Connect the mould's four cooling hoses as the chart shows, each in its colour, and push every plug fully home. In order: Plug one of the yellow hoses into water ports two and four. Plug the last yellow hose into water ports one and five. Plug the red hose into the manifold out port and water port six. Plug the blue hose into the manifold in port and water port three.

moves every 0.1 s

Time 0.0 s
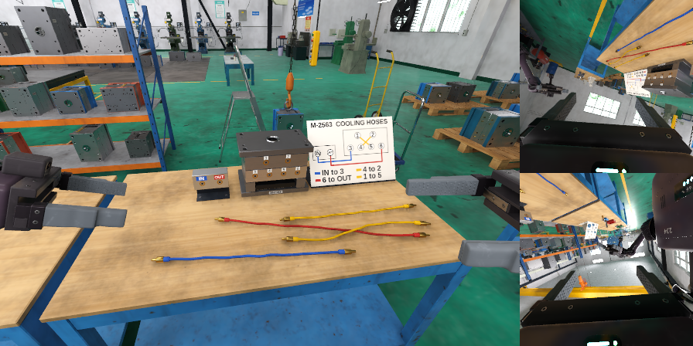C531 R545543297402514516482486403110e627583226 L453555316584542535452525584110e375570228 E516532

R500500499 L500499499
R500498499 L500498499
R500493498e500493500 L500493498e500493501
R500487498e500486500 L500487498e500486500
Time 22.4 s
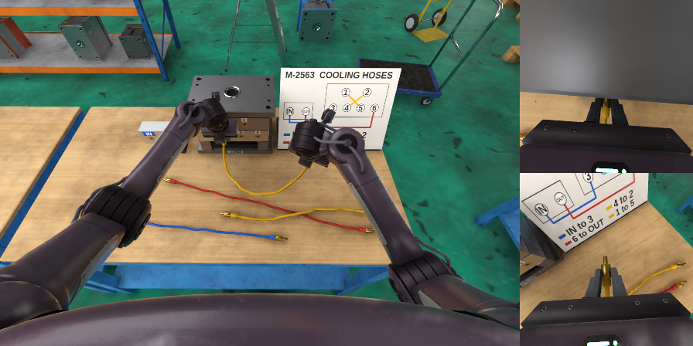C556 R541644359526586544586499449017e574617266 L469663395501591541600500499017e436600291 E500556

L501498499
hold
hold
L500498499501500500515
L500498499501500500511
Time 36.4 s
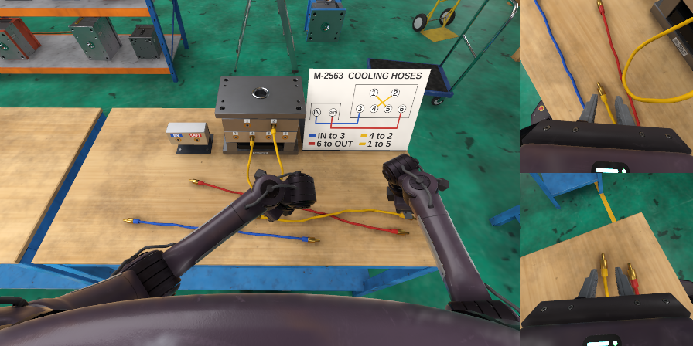C556 R619675328549586484470500405032e591616247 L504668328464590525557500582032e449619267 E500556

L500513497500480499500
L501514496500478500500
L501513496500480500500
L500510497500485499500
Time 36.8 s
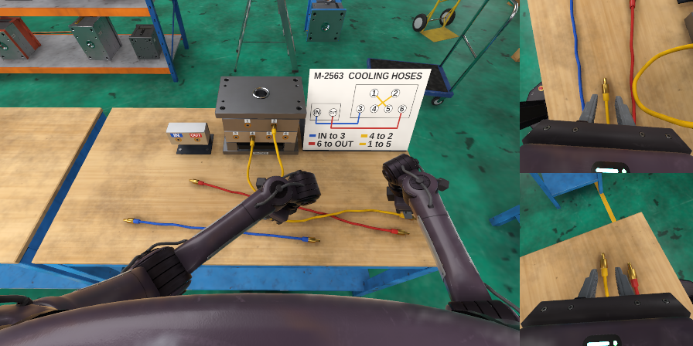C556 R619676328549586484470500405032e591616247 L504674327459590512529500596032e454618268 E500556

L499505498500492499500
L499501498500497500500
hold
hold
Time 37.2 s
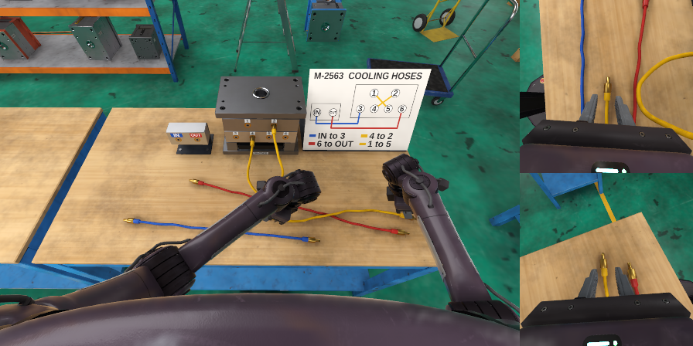C556 R619675328549586484470500405032e591616247 L505676327458590509521500598032e456617268 E500556

hold
R505507499 L494507501500499499500
R510515499 L489515502
R510518499 L488519502500499500500
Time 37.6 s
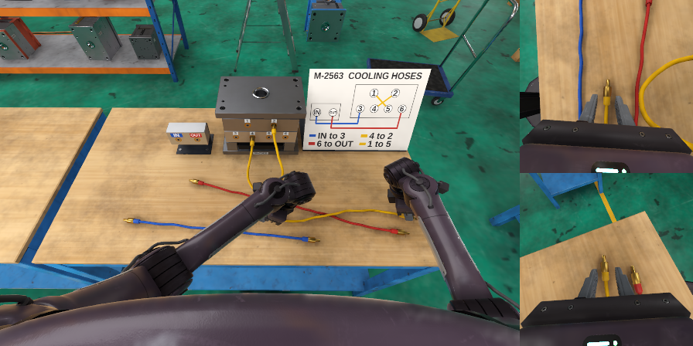C556 R622680328549586484470500405032e592616247 L502680328459591508520500598032e454617268 E500556

R508519499 L491519502
R505517498 L494517501
R502512498 L496513499
R500506499501499500500 L498506499
